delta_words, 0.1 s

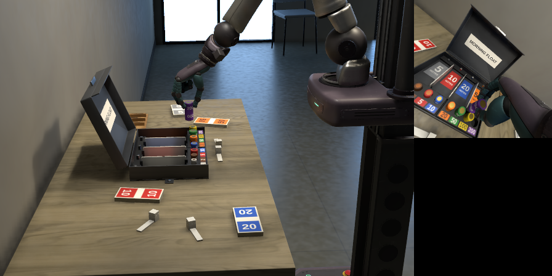R -63 522 1592, -2 100 0, -100 -2 -5, 18, tips 15 29 124, 24 61 126, 6 63 125, -10 42 56, -22 42 51. Base. Camera 671, -1 37 93, 100 1 0

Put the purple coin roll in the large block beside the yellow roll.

R right 9 down 37 away 51 tipaway 0 close 15t502514496i499493498m500494498r500500500l500500500 B500500500
